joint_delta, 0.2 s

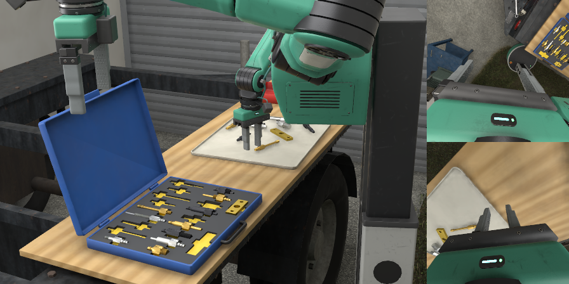R joints 42 90 -97 133 -134 53 100, 243 -413 82, -1 1 -100, 67 74 0, 36. L joints 24 111 -7 107 114 -101 13, 388 559 550, 0 0 -100, 0 -100 0, 110. Torso joints 862. Base. Camera 64 1437 827, 15 -92 -37, -99 -15 -4

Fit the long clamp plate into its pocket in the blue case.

R483561500463543429433500 L499500501500500500500500 B500500500
